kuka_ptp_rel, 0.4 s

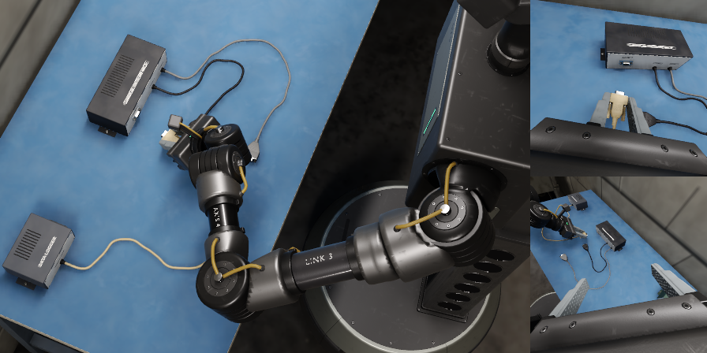R joints -14 126 9 144 -18 -12 -82, 451 -292 342, 61 40 -68, 74 -60 31, 110. L joints 62 26 -88 100 -35 -53 -74, 602 63 49, 65 -27 -71, -39 -92 0, 30. Torso joints 810. Base. Camera 295 760 1714, 6 -37 -93, -97 -24 4

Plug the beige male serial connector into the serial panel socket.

R: PTP_REL {A1 -0.07, A2 0.11, A3 0.08, A4 0.04, A5 0.03, A6 -0.07, A7 0.09}
L: PTP_REL {A1 -1.50, A2 -9.17, A3 4.30, A4 -10.62, A5 -5.37, A6 -7.13, A7 8.32}
L: GRIP(0.0)
